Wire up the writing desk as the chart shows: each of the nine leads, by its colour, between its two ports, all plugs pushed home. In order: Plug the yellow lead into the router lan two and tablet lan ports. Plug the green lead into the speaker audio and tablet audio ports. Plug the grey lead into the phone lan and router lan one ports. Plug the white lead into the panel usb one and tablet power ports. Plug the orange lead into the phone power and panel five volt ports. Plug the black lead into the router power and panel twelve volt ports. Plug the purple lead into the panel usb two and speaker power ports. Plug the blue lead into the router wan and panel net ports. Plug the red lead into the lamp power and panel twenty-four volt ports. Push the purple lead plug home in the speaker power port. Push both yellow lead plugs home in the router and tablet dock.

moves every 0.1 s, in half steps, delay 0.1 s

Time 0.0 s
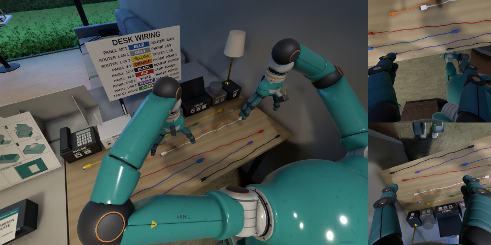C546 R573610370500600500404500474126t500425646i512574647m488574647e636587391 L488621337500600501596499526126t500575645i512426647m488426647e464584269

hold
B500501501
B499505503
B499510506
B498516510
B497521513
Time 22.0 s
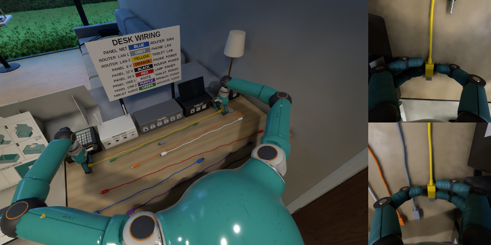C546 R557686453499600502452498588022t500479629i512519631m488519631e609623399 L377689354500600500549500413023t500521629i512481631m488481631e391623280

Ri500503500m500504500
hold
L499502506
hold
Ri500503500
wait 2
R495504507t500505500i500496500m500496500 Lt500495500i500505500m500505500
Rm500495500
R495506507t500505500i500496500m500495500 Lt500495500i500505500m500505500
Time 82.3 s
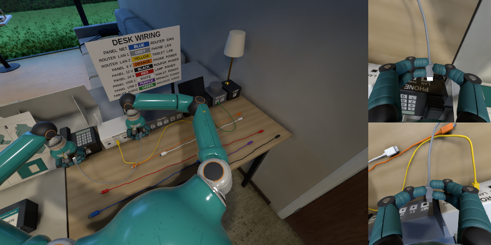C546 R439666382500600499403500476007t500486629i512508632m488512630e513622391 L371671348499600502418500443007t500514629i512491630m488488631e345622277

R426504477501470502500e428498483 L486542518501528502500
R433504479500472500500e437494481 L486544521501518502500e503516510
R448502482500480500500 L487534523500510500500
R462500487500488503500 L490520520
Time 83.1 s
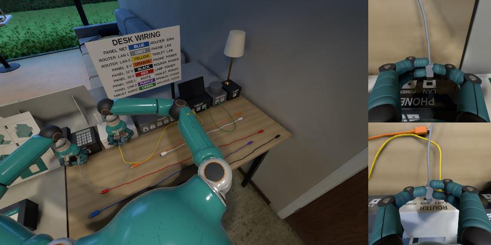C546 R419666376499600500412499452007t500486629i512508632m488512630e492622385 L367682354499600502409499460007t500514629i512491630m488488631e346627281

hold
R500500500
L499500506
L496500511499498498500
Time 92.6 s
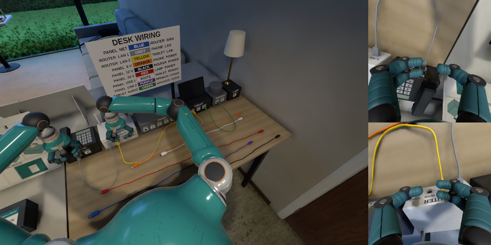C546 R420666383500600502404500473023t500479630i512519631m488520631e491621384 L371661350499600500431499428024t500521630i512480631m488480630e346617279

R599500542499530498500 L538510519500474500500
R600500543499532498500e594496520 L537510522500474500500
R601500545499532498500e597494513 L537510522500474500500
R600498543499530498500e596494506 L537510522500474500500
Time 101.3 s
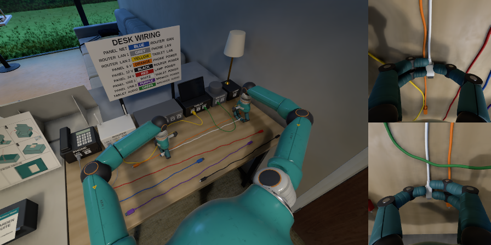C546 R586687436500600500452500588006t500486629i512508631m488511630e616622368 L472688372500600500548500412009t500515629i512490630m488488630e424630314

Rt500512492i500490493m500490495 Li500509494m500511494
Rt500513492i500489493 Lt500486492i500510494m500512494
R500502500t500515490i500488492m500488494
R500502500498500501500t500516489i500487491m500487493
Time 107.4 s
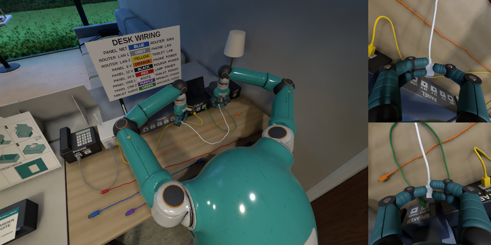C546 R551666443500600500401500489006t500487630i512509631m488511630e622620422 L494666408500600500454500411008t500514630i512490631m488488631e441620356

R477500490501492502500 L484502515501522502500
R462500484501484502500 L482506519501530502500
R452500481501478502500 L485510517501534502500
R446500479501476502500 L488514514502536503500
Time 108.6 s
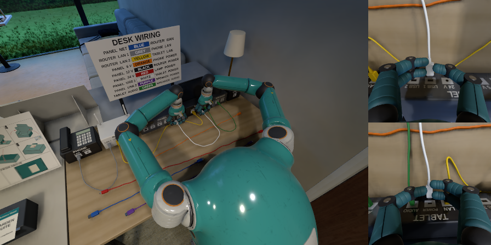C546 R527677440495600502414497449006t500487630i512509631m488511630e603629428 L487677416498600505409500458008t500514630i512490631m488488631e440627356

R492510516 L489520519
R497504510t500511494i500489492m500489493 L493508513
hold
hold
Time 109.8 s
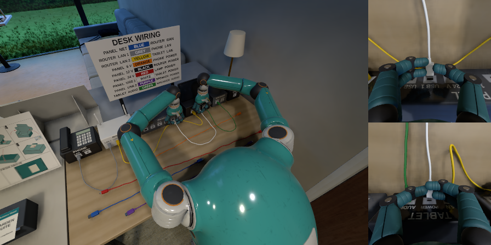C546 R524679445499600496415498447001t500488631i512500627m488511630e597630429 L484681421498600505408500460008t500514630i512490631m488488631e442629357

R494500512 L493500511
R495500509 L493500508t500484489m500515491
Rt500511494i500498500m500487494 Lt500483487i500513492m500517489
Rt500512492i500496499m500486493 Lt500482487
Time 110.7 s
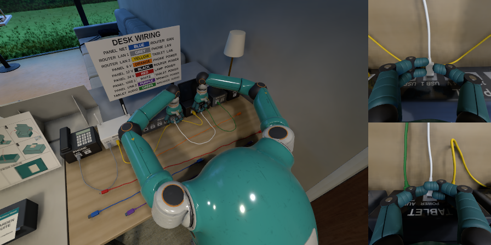C546 R523679447500600496415498447000t500488632i512498626m488511631e595630429 L483681423498600505408500460008t500514630i512490631m488488631e443628358

R495500509 L491500515
R493500513 L489500519
R492502516t500520485i500493495m500479487 L489500521
hold
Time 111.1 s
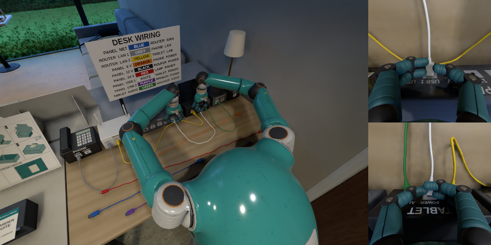C546 R523678447500600496415498447000t500489632i512497627m488512632e594630429 L483681424498600504408500460008t500514630i512490631m488488631e443628358

Li500514491m500516490
R500502500 L495502507
R505502493m500477485 L499502498
R503502495 L498502501
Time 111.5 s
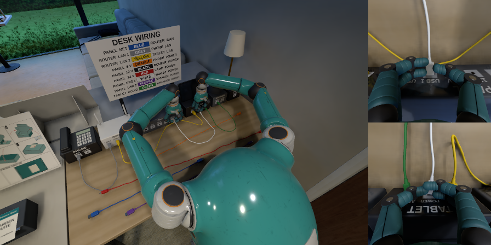C546 R523678448499600497415498447000t500490632i512497627m488512632e594630429 L483680424498600505408500460008t500514630i512490630m488488631e444628358

R500502500 L497502505
hold
hold
Rt500514491i500495497m500483490 Lt500486491i500511494m500512493
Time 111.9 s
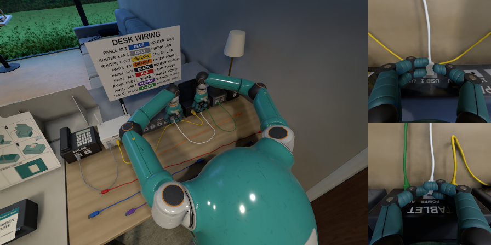C546 R523678448499600496415498447000t500490632i512497627m488512632e594630429 L483681424498600505408500460008t500514630i512490630m488488631e443628358

Rt500505497i500498499m500494497 Lt500495497i500504498m500504498
Rt500499500i500501500m500501500 Lt500501500i500499500m500499500
Rt500498500i500502500m500502500 Lt500502500i500498500m500498500
Rt500496499i500503499m500504500 Lt500504500i500496500m500496500
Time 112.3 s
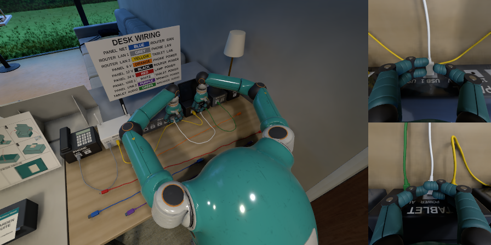C546 R523679447500600496415498447000t500489632i512498627m488512632e594630429 L483680424498600505408500460009t500515630i512490630m488487631e443628358

Rt500495499i500504499m500506500 Lt500505500i500495500m500495500
Rt500490499i500513501m500512499 Lt500507500i500489501m500493500
Rt500494498i500517503m500512498 Lt500504500i500488501m500495500
Ri500515504m500508499 Li500488501
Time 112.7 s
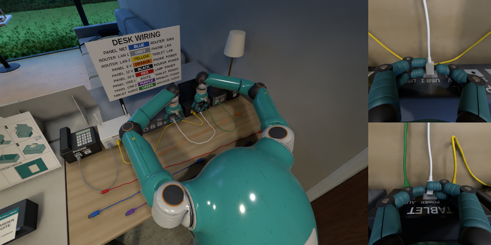C546 R523679447500600496415498447014t500482631i512505627m488519632e594630429 L482681425498600505408500460021t500521630i512484630m488481631e443628358

Rt500500499i500510503m500503500 Li500497500
R500498500 L500498500t500499499i500501500
R500484497 L500484497i500503500m500500499
R502468496500502500500m500499500 L503466495500498500500t500499500
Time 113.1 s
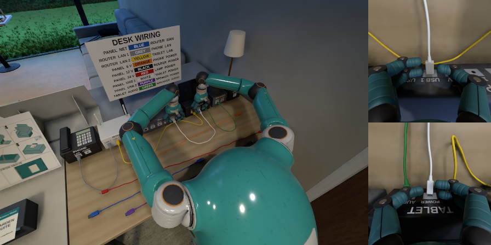C546 R523678447500600496415498447024t500480630i512517630m488524631e594630429 L482680425498600505408500460026t500522629i512478630m488480631e444628358

R509454488500508500500m500496500 L507454489500490500500
R518450481500516500500m500495500 L508452484500480500500i500501500
R533460490500524500500 L503458478500472500500
R548474503500530500500m500497500e543480494 L493464475499466498500
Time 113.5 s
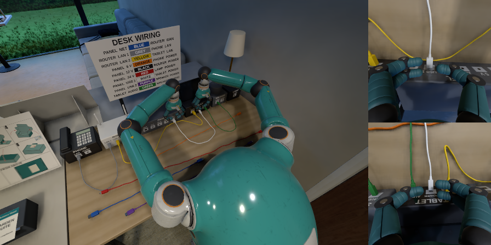C546 R526669445499600497411497455022t500480630i512518631m488521631e596626429 L483671422497600505413500451024t500521630i512480630m488480630e443624358

R555488512500534500500e554484491 L482478474499464498500e478480482
R559496520500534500500e554488488 L471488472498466501500e471488477
R559500523499534498500 L465494472500466500500e469498476
R559502523499534498500 L463500473499464498500e469500473
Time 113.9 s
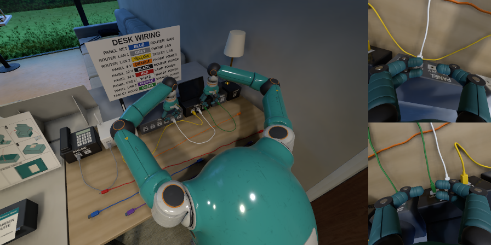C546 R538666448498600497402497478021t500480630i512518631m488518631e607623427 L479666416496600504429500430024t500521630i512480630m488480630e438621354

R559500523500532500500 L463500476499464498500
R559500523500532500500 L465500474500464500500
R559506520499534498500 L463506473497464500500
R557498521500532500500 L462498474498466501500
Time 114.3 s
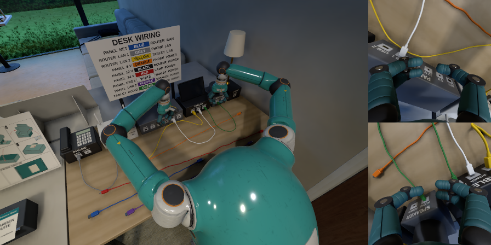C546 R551667453498600497400498504021t500480630i512518631m488518631e617621424 L471667410496600503451501413024t500521630i512480630m488480630e432621348

R550500519500526500500 L465500474500470500500
R541500516500520500500 L469500476500476500500
R525500509 L480500485499486498500
L493500495
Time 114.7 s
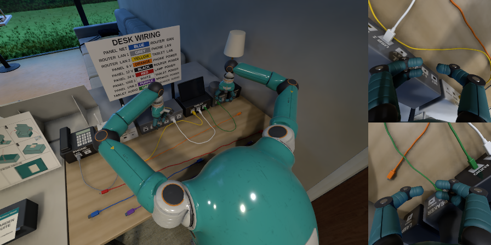C546 R561667457497600497402497522021t500480630i512518631m488518631e625620420 L464666405495600502470501405024t500521630i512480630m488480630e426621342

hold
hold
B497502500
B487507500
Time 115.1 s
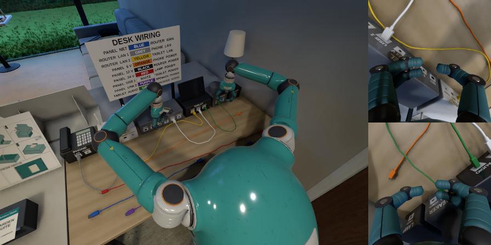C546 R561667457497600497402497521021t500480630i512518631m488518631e626619420 L463666405496600502470500405024t500521630i512480630m488480630e426621341

B474515500
L499496493501500502500 B462522500
B454526501
B450528501
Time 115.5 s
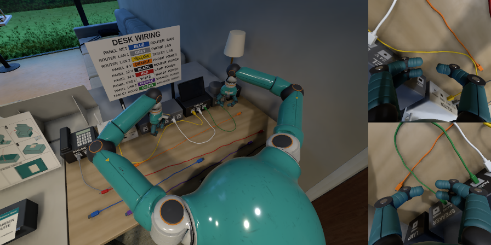C546 R561667442497600497402498521021t500480630i512518631m488518631e626619409 L463666390495600502470500405024t500521630i512480630m488480630e426621330

B452527501
B458524500
B467519500
B479512500
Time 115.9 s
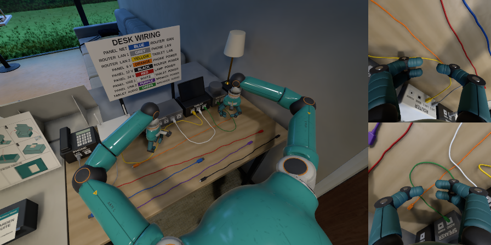C546 R561666419497600498402497521021t500480630i512518631m488518631e626619385 L463666367495600502470501405024t500521630i512480630m488480630e426621306

hold
R501504507
hold
hold
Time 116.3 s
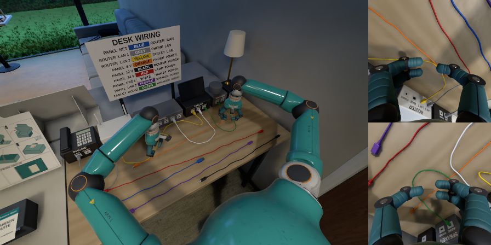C546 R561667416497600497402498521021t500480630i512518631m488518631e626619379 L463667364495600502470500404024t500521630i512480630m488480630e426621300

hold
hold
hold
hold
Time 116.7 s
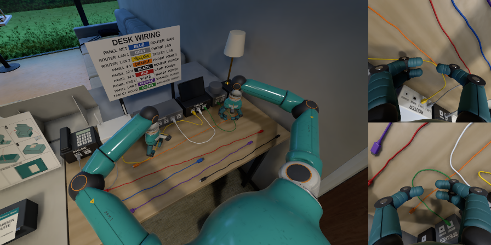C546 R561666416497600497402497521021t500480630i512518631m488518631e626619379 L463666363495600502470500404024t500521630i512480630m488480630e426621300

hold
R511500511500510500500t500501500 L485500494500488500500
R524500527502520499500 L470500491499474498500t500497498i500502499m500502499
R534500540502526499500 L462500487500468497500t500498500i500502500m500502500
R540500548502532499500 L459500486500466497500t500497498i500503499m500503499
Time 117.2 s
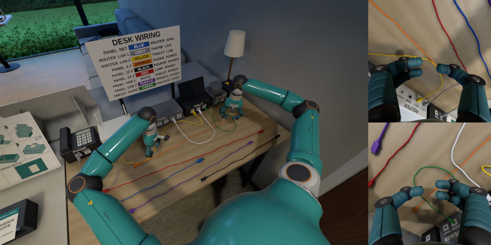C546 R563666418497600498404498528020t500481630i512518631m488518631e626619379 L460666362495600501479500402023t500521629i512480630m488480630e424621298

R542500551500534497500 L459500486499464498500t500494497i500505498m500505498
R542500551500534497500 L459500486499464498500t500499500i500501500m500501500
R542502551502536499500 L459502486500464497500t500498500i500502500m500502500
R542502551502536499500 L459506486500464497500t500503503i500498502m500498502
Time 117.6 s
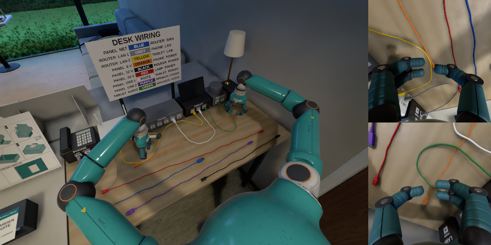C546 R572666429498600499414499551020t500481630i512518631m488518631e626620379 L451666359497600500506500400015t500516627i512484629m488484629e420621293

R541508549500534497500 L462514487500464497500i500498501
R539516546502534496500 L466522489500466497500t500503501
R536528543502534496500 L470528491499466498500
R531534537500532497500 L475532491499466498500e490506480
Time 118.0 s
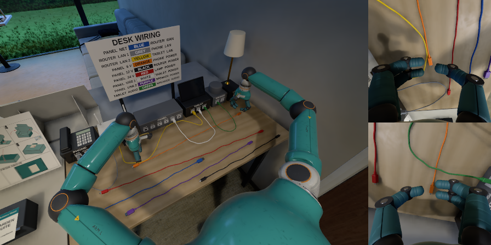C546 R581668440499600499430500572020t500481630i512518631m488518631e624621380 L443669357499600500532500405019t500518630i512482630m488482631e417623287

R522534528502524499500 L479532493502472499500
R516524520502514499500 L482526494502480499500
R510512510502506499500 L489516496
R502504503
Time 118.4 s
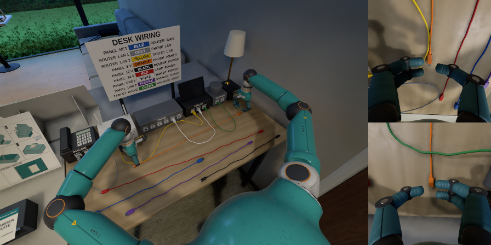C546 R586675446500600499445500583020t500481630i512518631m488518631e622624381 L438676355500600500551500414020t500519629i512482630m488482631e415625284

hold
hold
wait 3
L503500500
hold
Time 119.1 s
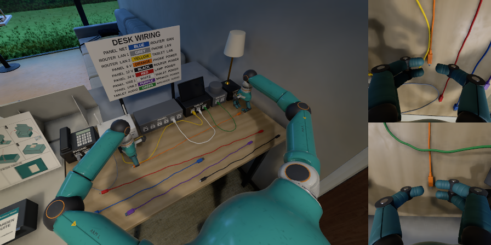C546 R587675447500600500445500584020t500481630i512518631m488518631e622624381 L438676355500600500552500415020t500519629i512482630m488482631e415625283

hold
hold
R500484500e498486501
R500468500
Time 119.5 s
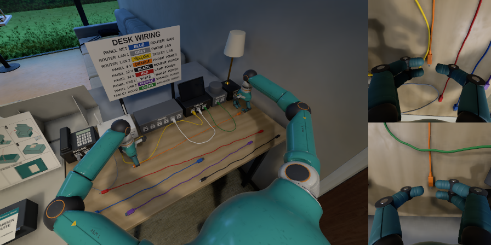C546 R587675447500600500445500584020t500481630i512518631m488518631e622624381 L438676355500600500552500415020t500519629i512482630m488482631e415625283

R500458500
R500462500
R500476500
hold
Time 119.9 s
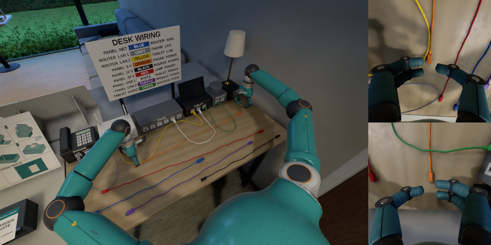C546 R587667447500600500445500584020t500481630i512518631m488518631e621621381 L438676355500600500552500415020t500519629i512482630m488482631e415625284

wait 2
Rt500498502i500502502m500502502
Rt500487510i500514511m500513511
Rt500468517i500534517m500534517
Rt500454514i500544514m500543514
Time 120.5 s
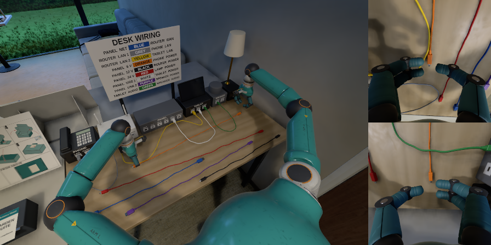C546 R587666447500600500445500584026t500478633i512521634m488521634e621620381 L438676355500600500552500415020t500519629i512482630m488482631e415625284

Rt500460507i500539506m500539506
Rt500473499
Rt500486498i500514498m500514498
hold
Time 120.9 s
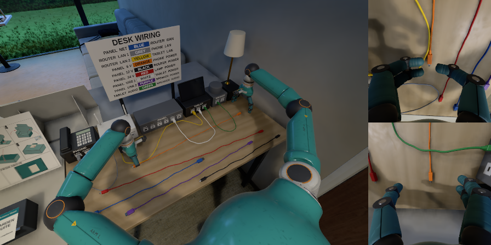C546 R587666447500600500445500584118t500431647i512567648m488567648e621620381 L438676355500600500552500415020t500519629i512482630m488482631e415625283

hold
hold
R488500491500490500500t500509500i500491500m500491500 L502496496
R475500481500478500500t500512500i500488500m500488500 L504492492
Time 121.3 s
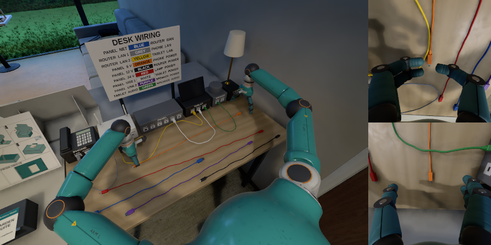C546 R587666447500600500445500584126t500425646i512573647m488573647e621620381 L438676355500600500552500415020t500519629i512482630m488482631e415625284

R467500475500472500500i500488500m500489500 L507488487
R465500474498468501500t500509499i500489499m500489499 L510486484
R463500473498468501500t500507500i500489500m500489500 L511482481
R462500471500468500500t500506500i500488500m500489500 L511480479
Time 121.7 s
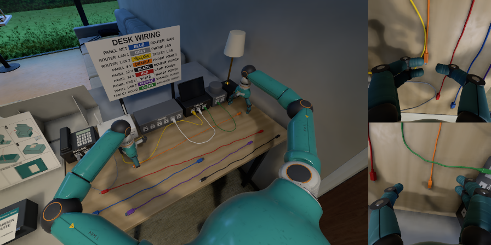C546 R580666442500600500430500571105t500437646i512559647m488560647e622620381 L439674352500600500552500415020t500519629i512482630m488482631e414624282

R463498473500468500500t500506500i500488500m500488500 L513480477
R463498473498468501500t500507500i500488500m500488500 L513480477
R463500473498466501500t500508500i500488500m500488500 L512482480
R463502473500468500500t500509499i500488500m500488500 L511484481
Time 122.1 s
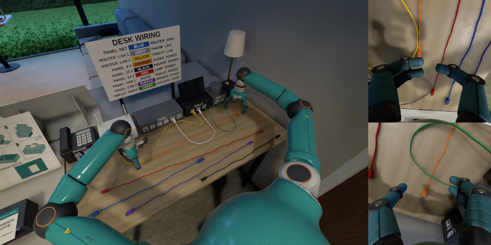C546 R572666436500600500415500552083t500445646i512545647m488546647e621621381 L442670348500600500552500415020t500519629i512482630m488482631e413622279

R465500474500472500500t500509499i500488500m500488500 L510486484
R470500478500478500500t500509500i500488500m500488500e495496504 L507488487
R482500486498488501500t500509500i500488500m500488500e497496502 L505494493
Rt500512500i500488500m500488500e498498501
